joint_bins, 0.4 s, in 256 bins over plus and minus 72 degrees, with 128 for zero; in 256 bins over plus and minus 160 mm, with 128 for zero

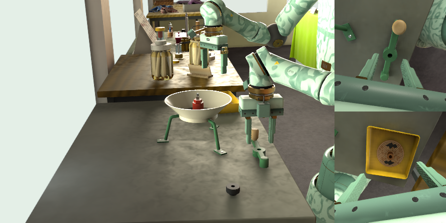R joints 24 32 -9 109 143 165 100, 422 -325 154, 0 0 -100, 42 -91 0, 110. L joints 35 26 -58 104 79 -120 4, 381 119 51, 0 0 -100, -100 9 0, 49. Torso joints 353. Base. Camera 697 1124 494, -6 -94 -32, -100 8 -5

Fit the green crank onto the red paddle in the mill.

128 128 128 128 128 128 128 255 125 126 127 119 117 140 118 115 128 128 128 128
